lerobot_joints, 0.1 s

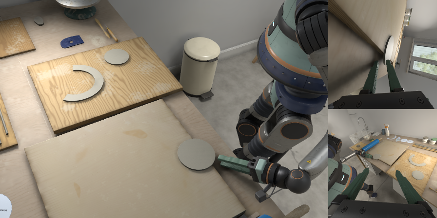R joints 66 39 -28 100 -65 90 -14, 416 -93 410, -5 85 -52, 97 -9 -24, 80. L joints -42 5 59 98 -71 72 8, 203 454 26, 89 -28 -37, 41 9 91, 22. Torso joints 424. Camera 278 1103 917, 14 -66 -74, -96 -27 6
{"right_j1.pos": 66.4, "right_j2.pos": 39.2, "right_j3.pos": -28.0, "right_j4.pos": 100.3, "right_j5.pos": -65.3, "right_j6.pos": 90.1, "right_j7.pos": -14.4, "right_grip.pos": 100, "left_j1.pos": -42.2, "left_j2.pos": 5.5, "left_j3.pos": 58.7, "left_j4.pos": 98.2, "left_j5.pos": -71.2, "left_j6.pos": 72.1, "left_j7.pos": 7.5, "left_grip.pos": 28, "t1.pos": 424.0}

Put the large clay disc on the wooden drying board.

{"right_j1.pos": 66.5, "right_j2.pos": 39.1, "right_j3.pos": -28.1, "right_j4.pos": 100.1, "right_j5.pos": -65.4, "right_j6.pos": 90.2, "right_j7.pos": -14.4, "right_grip.pos": 100, "left_j1.pos": -41.7, "left_j2.pos": 5.6, "left_j3.pos": 57.7, "left_j4.pos": 99.0, "left_j5.pos": -72.3, "left_j6.pos": 70.9, "left_j7.pos": 8.6, "left_grip.pos": 29, "t1.pos": 423.8}
